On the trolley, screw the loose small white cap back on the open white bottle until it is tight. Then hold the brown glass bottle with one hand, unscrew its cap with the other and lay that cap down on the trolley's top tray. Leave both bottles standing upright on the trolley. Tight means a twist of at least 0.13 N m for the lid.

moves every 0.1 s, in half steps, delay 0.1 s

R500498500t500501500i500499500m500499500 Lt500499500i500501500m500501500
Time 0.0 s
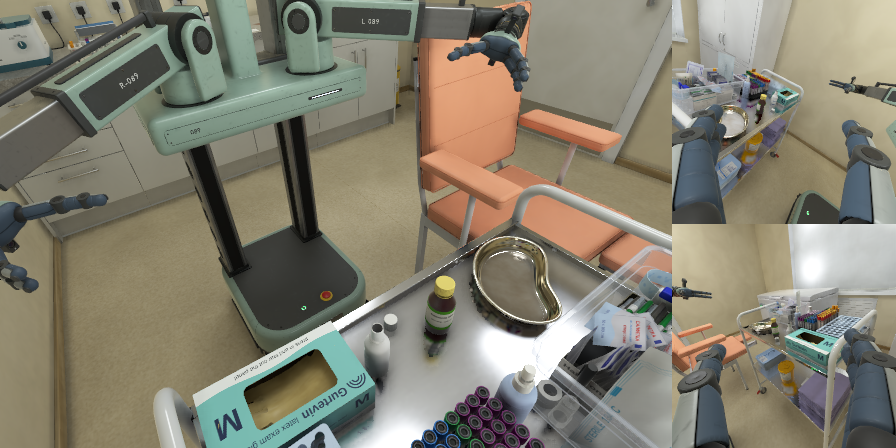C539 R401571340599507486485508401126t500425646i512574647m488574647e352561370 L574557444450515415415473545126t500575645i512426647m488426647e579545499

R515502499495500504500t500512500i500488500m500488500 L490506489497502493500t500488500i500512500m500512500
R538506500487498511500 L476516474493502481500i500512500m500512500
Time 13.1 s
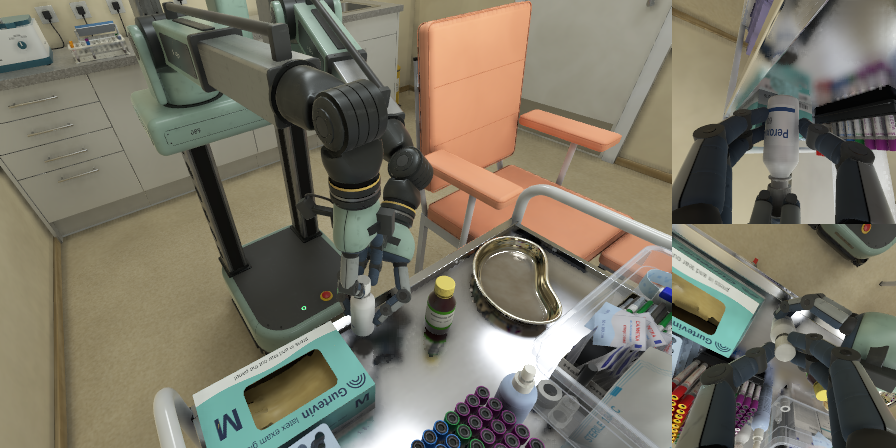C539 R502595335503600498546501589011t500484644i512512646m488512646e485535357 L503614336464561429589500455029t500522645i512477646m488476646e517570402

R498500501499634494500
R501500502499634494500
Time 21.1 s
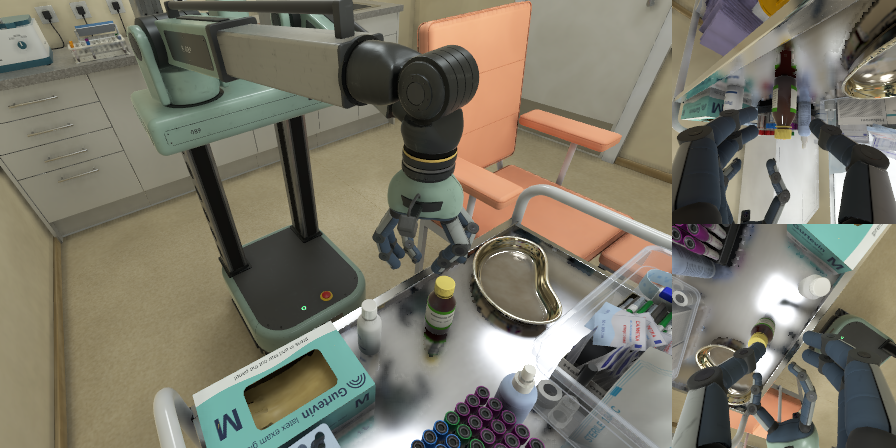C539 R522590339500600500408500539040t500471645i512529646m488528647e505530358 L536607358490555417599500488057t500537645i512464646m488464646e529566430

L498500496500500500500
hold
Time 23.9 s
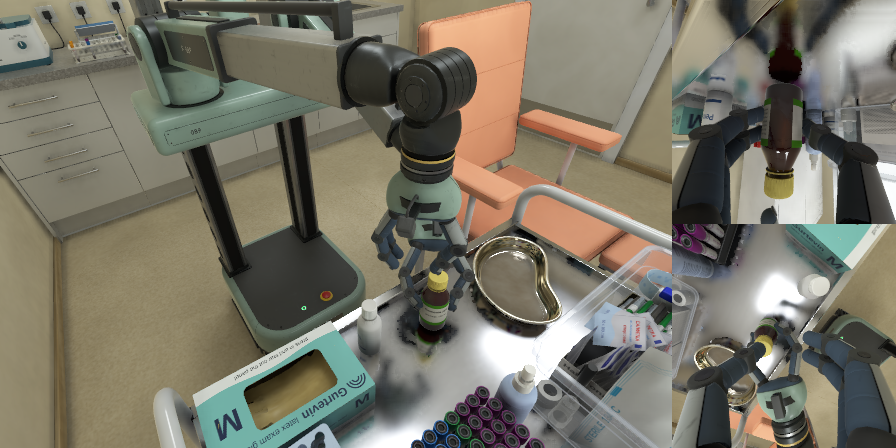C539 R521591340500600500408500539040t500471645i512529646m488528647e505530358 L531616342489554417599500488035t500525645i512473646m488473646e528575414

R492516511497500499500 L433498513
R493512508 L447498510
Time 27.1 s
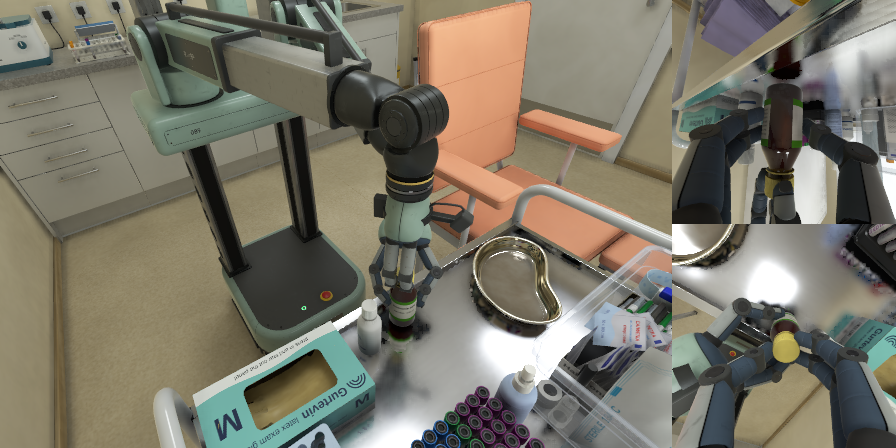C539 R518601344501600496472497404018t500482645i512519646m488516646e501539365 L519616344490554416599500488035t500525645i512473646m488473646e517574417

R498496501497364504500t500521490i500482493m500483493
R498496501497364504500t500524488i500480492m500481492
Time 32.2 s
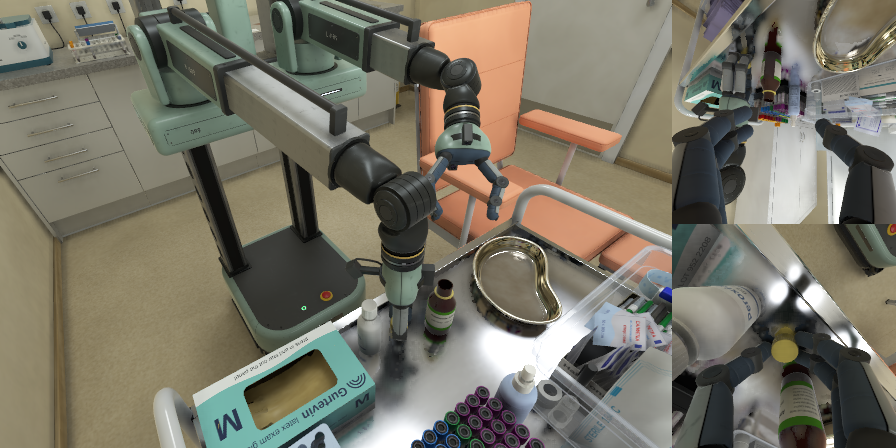C539 R517625338502600497517503599022t500479645i512519646m488518646e500560359 L545588365489557419599501487070t500544646i512457646m488457647e537550434

R499502503t500495500i500512501m500512500
R499498503t500496500i500514501m500513500
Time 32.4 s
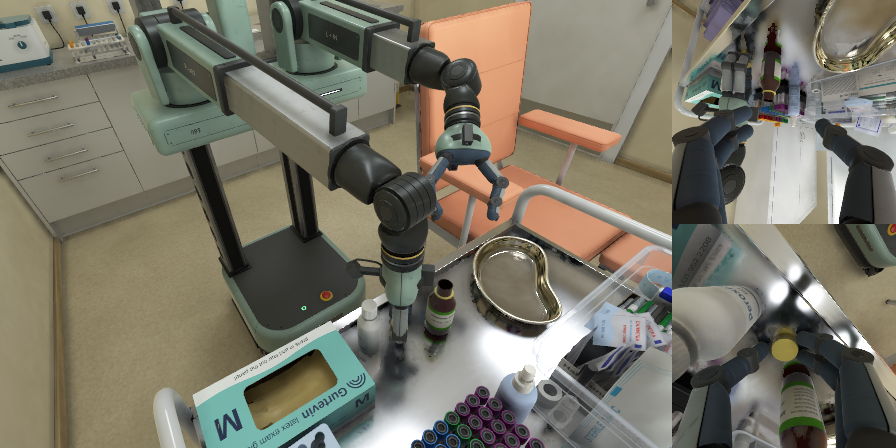C539 R517625338502600497517503599033t500473645i512523646m488524646e500560359 L545588364489557419599501487070t500544646i512457646m488457647e537550434

R502476504t500495500i500517501m500514500
R502444504500498500500i500516501
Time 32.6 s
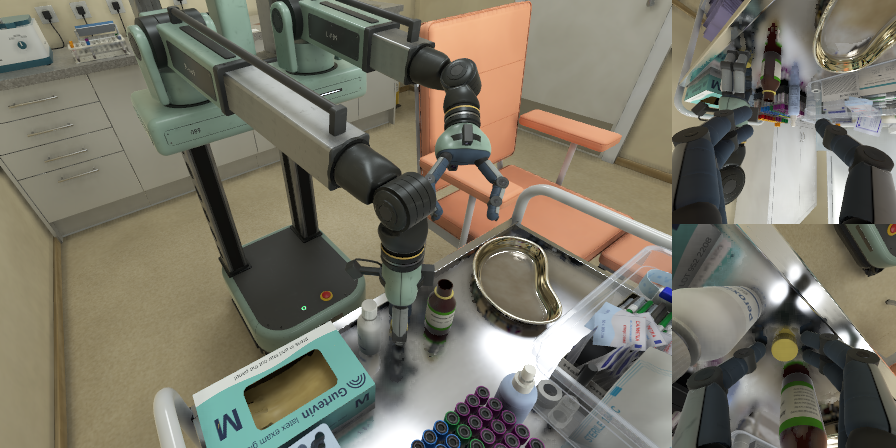C539 R517625338502600497517502599041t500471645i512527646m488530646e500560359 L545588364489557419599501487070t500544646i512457646m488457647e537550434

R499400503495500494500i500506500m500501500
R495370503486502489500i500496500m500495500
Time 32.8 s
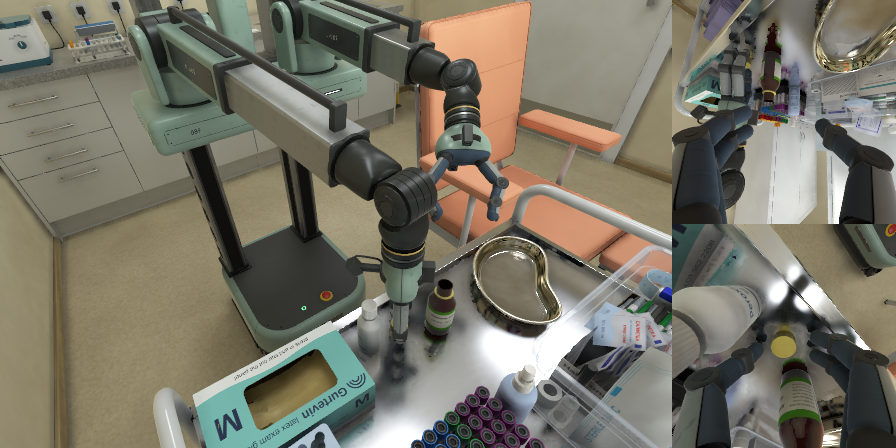C539 R517622338502600497516502599054t500467645i512539647m488538646e500558359 L545588364489557419599501487070t500544646i512457646m488457647e537550434

R478358506474506479500i500493500
R462358509462508472500i500493500
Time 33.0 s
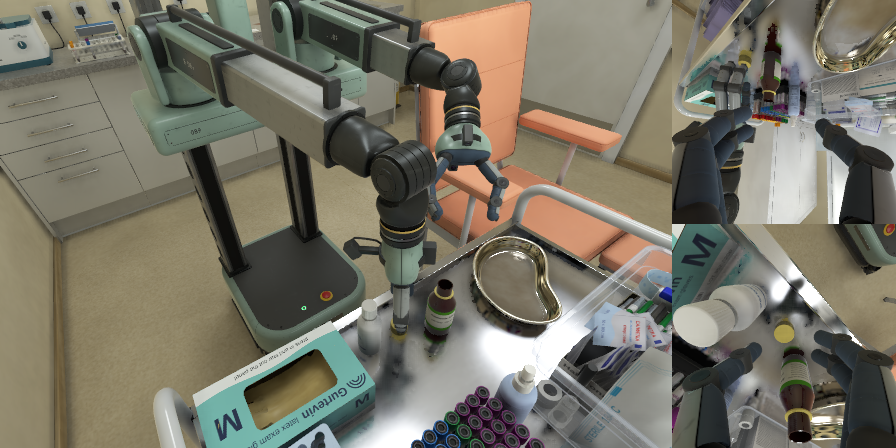C539 R517612338505600494517505598055t500466645i512540646m488537646e498549361 L545588364489557419599501487070t500544646i512457646m488457647e537550434

R431374514457508466500i500496500
R408396516456508464500
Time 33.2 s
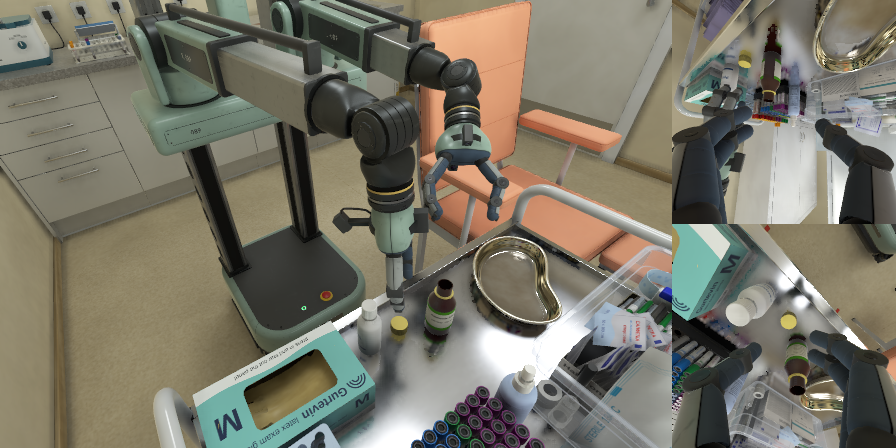C539 R515600339512598484520513597051t500466645i512535647m488534646e491539367 L545588364489557419599501487070t500544646i512457646m488457647e537550434

R407442514464508471500
R423482511474506479500
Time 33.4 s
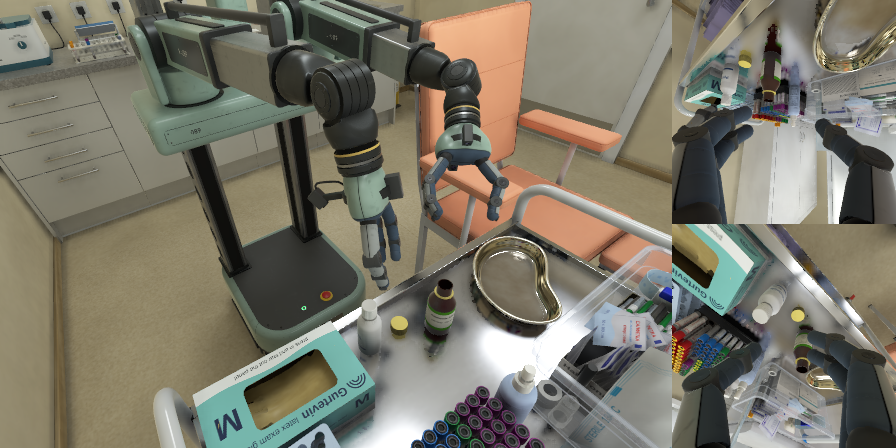C539 R508590340522593471524524594050t500466645i512533647m488534646e479534377 L545588364489557419599501487070t500544646i512457646m488457647e537550434

R454504507
hold
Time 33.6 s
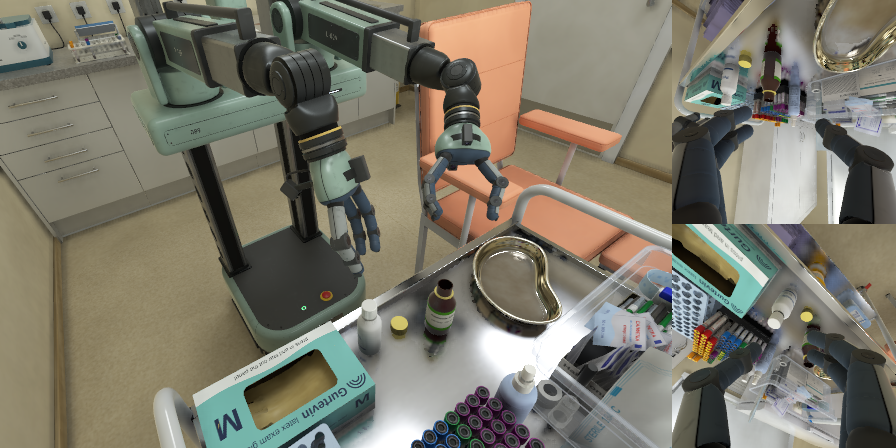C539 R501587341528588462528530591050t500466645i512533647m488534646e469534384 L545588364489557419599501487070t500544646i512457646m488457647e537550434

hold
R500500500
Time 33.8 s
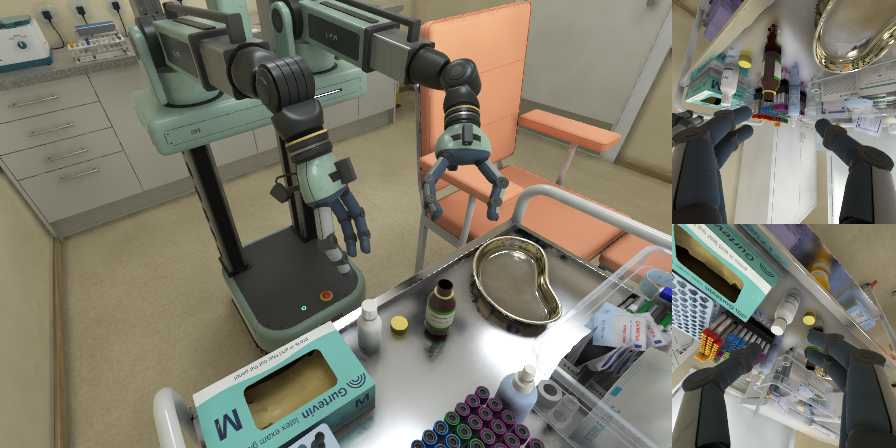C539 R498588341530587460529531590050t500466645i512533647m488534646e465535386 L545588364489557419599501487070t500544646i512457646m488457647e537550434

hold
hold
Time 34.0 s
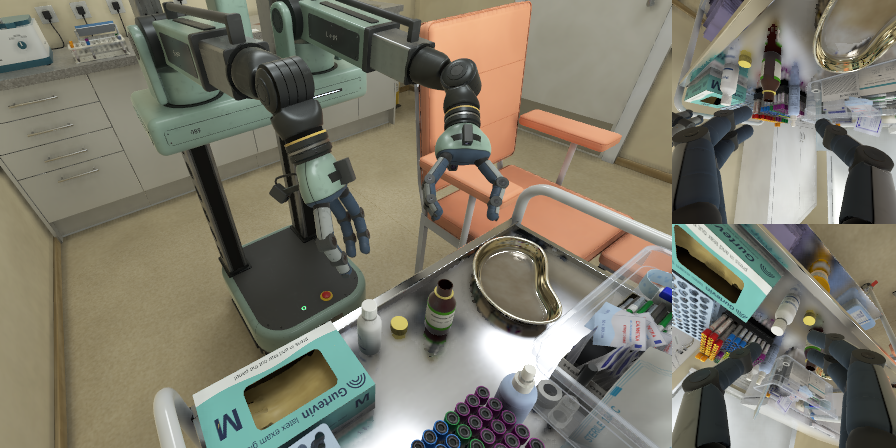C539 R498588341529587460529532590050t500466645i512533647m488534646e465535386 L545588364489557419599501487070t500544646i512457646m488457647e537550434

hold
hold
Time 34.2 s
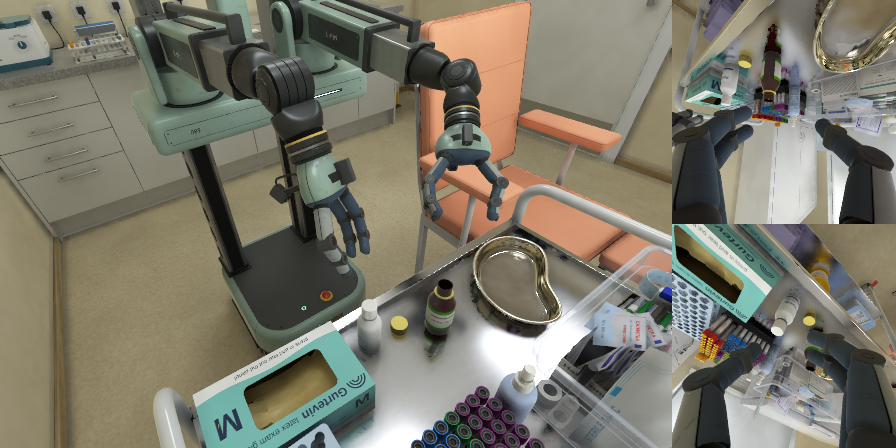C539 R498588341529587460529531590050t500466645i512533647m488534646e466535386 L545588364489557419599501487070t500544646i512457646m488457647e537550434

hold
hold
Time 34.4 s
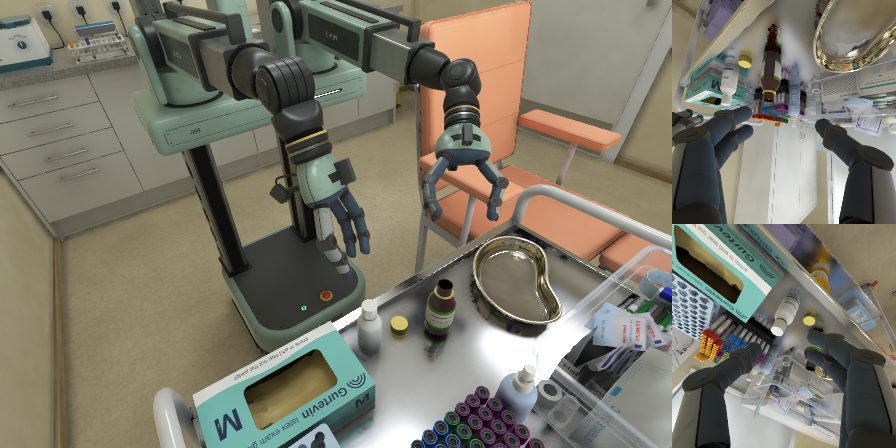C539 R498588341529587460529531590050t500466645i512533647m488534646e466535386 L545588364489557419599501487070t500544646i512457646m488457647e537550434

hold
hold
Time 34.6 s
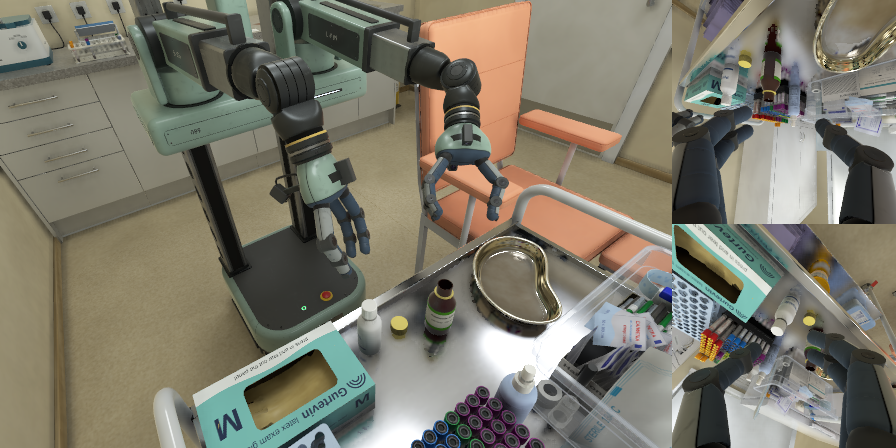C539 R498588341529587460529531590050t500466645i512533647m488534646e466535386 L545588364489557419599501487070t500544646i512457646m488457647e537550434

done
